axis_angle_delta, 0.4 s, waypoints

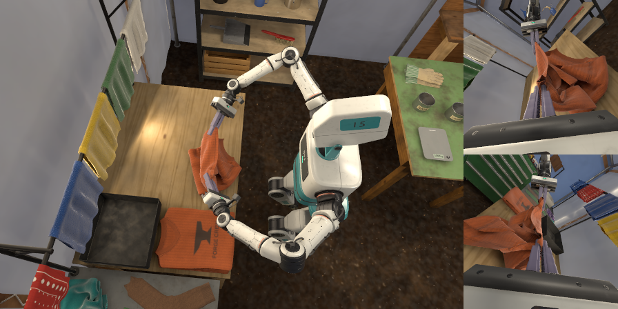R 569 -138 1014, 36 87 -33, 70 -2 71, 5. L 565 86 1006, 37 -86 -34, -70 -2 -71, 5. Base. Camera 495 628 2304, -2 -46 -89, -100 -6 6

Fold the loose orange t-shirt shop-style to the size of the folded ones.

right position: 4.2 0.0 1.7; rotation: 0.07 0.98 -0.16 4.9; gripper: 0.0
left position: 4.2 -0.1 1.5; rotation: -0.03 0.99 0.14 5.1; gripper: 0.7
base: 0.0 0.0 0.0
